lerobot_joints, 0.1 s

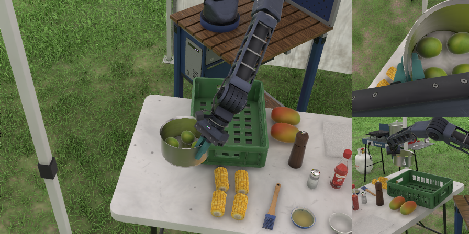R joints -73 62 -45 65 12 37 47, 848 654 216, 63 3 -78, 3 -100 -1, 9. Camera 1532 1478 1408, -42 -59 -69, -82 58 1
{"j1.pos": -73.4, "j2.pos": 61.6, "j3.pos": -44.8, "j4.pos": 64.8, "j5.pos": 12.5, "j6.pos": 36.7, "j7.pos": 47.2, "grip.pos": 8}

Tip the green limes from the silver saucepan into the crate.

{"j1.pos": -82.4, "j2.pos": 60.7, "j3.pos": -52.0, "j4.pos": 71.8, "j5.pos": 13.8, "j6.pos": 37.0, "j7.pos": 60.7, "grip.pos": 0}
